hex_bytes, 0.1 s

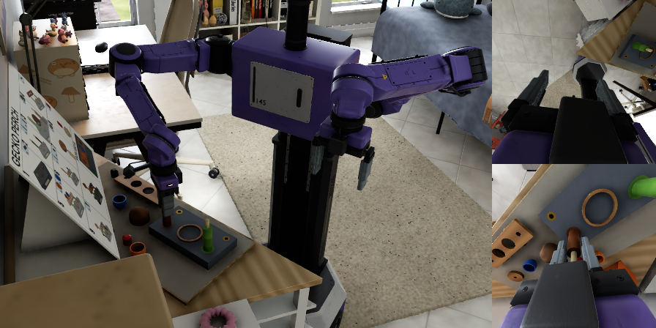R -186 904 1111, 0 100 0, 42 0 -91, 31. L 221 640 912, 1 100 2, -86 0 52, 94. Base. Camera 1006, 2 56 83, 100 -3 0

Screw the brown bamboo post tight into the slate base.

80480B8087FE80156AABA800800800800800800000800800800
